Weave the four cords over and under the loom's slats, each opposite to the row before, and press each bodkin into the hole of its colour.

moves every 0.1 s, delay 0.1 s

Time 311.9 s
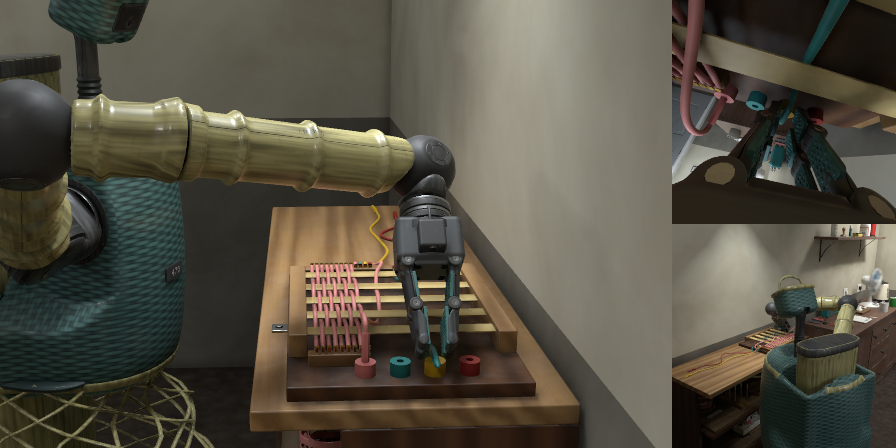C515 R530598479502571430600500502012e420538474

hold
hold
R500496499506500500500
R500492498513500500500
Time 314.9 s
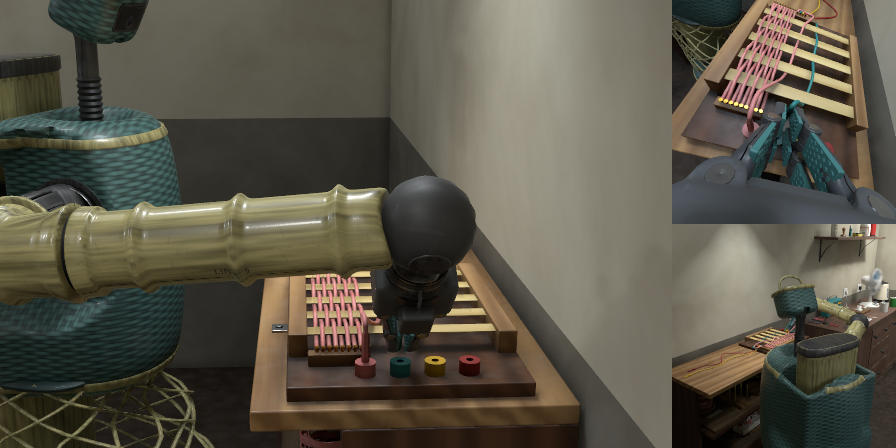C515 R520594475497570571600500505008e405568459

R500502492
R500503495
R500506498
R500507500
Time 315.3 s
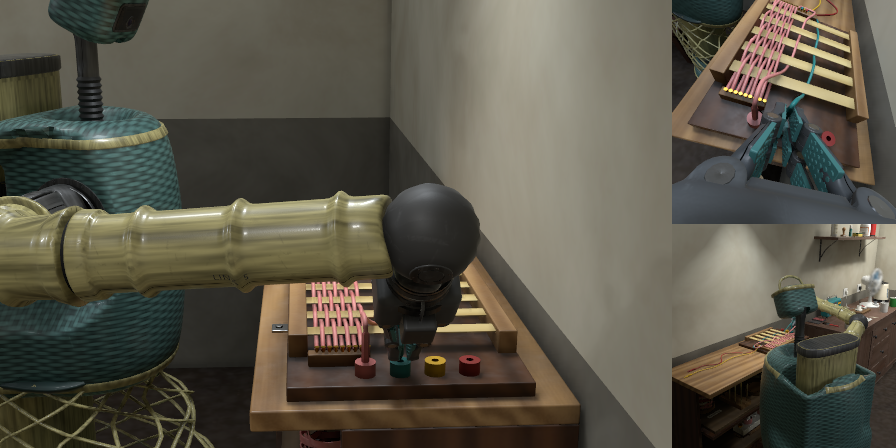C515 R520595472496570571600500505008e406568459

R500505501
hold
hold
hold
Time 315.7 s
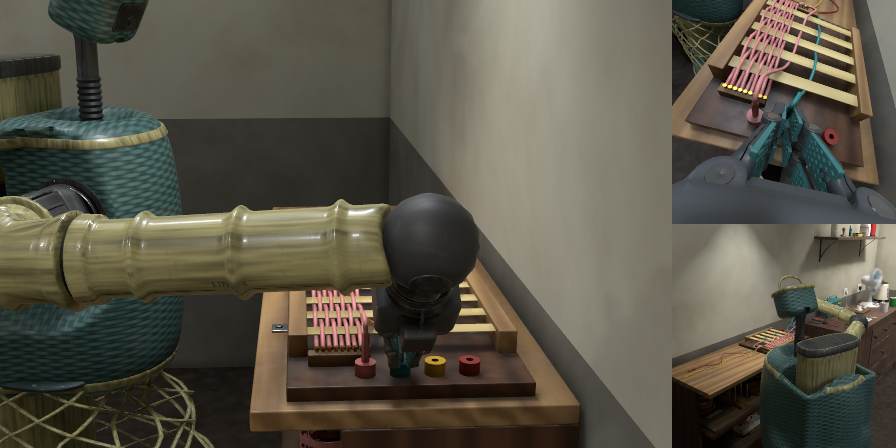C515 R520597471496570571600500505008e406569459

R500504501
R500507501
R500508501
R500508501
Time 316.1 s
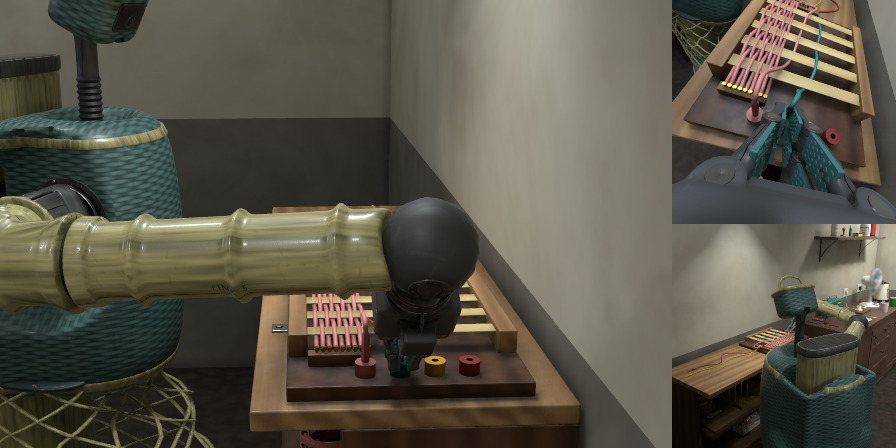C515 R520598471497570571600499505008e406569459

R501505501
R501502501
R500501501
R500501501
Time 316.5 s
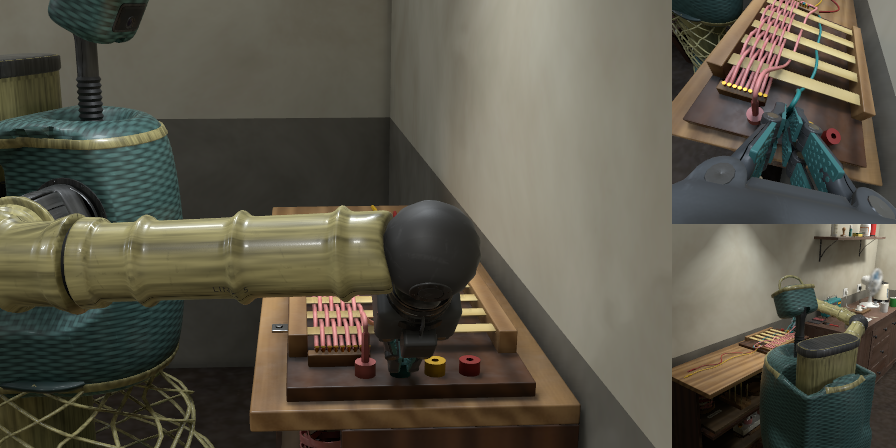C515 R520598471496570571600500505008e406569459

hold
hold
R500501501499500500510
hold
hold
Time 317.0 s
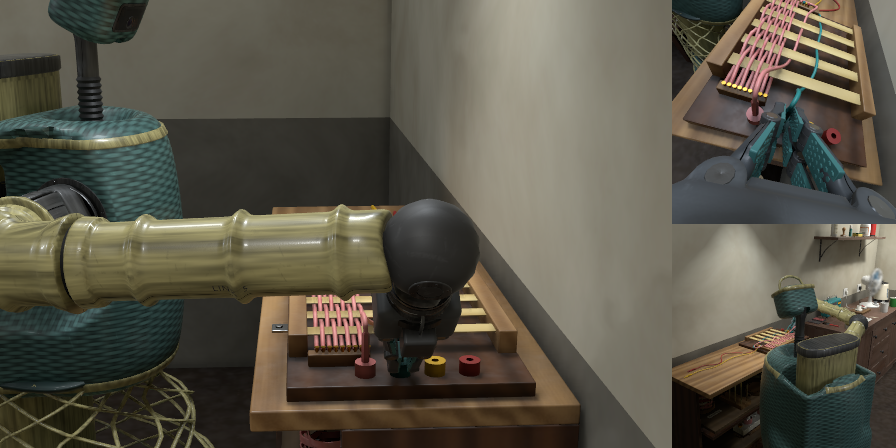C515 R520598471496570571600500505016e406569459

hold
R500496501494500500500
R500492501485500500500
R500487501478500499500
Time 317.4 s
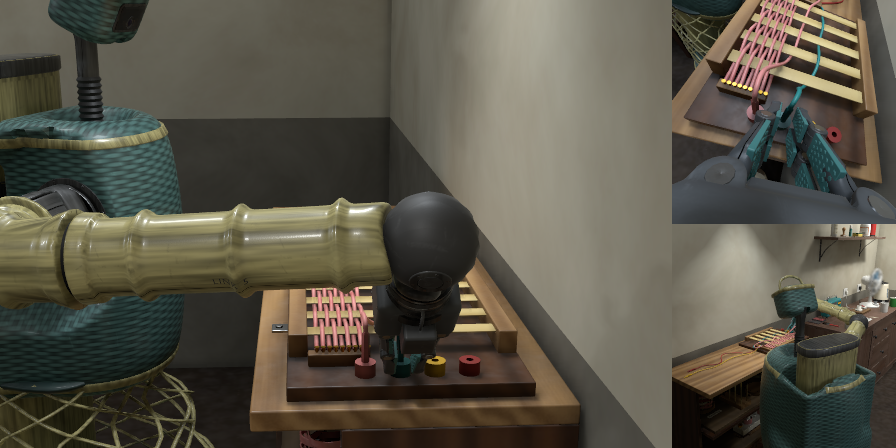C515 R520598471496575566600500505018e406568459

R500487501476500499500e496484503
R501489502475500499500
R500492502473500499500
R500491503473500499500
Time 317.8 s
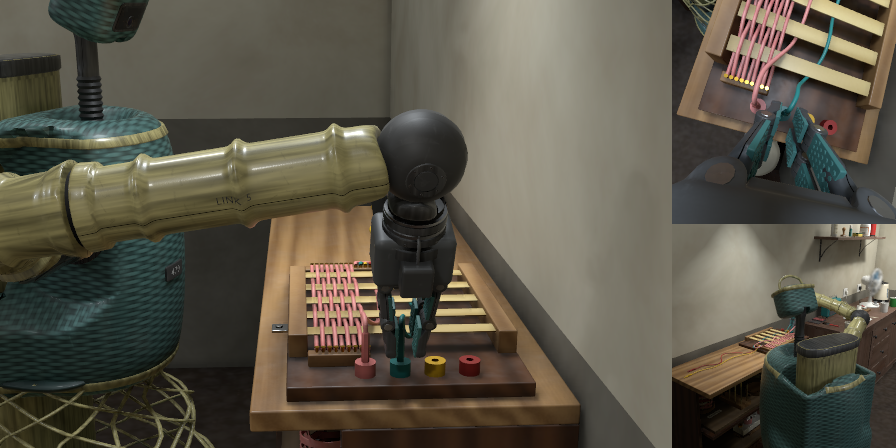C515 R521593471498594534600500505018e404561460

R500491505473500499500
R500494504479500499500
R500497502490500500500
hold
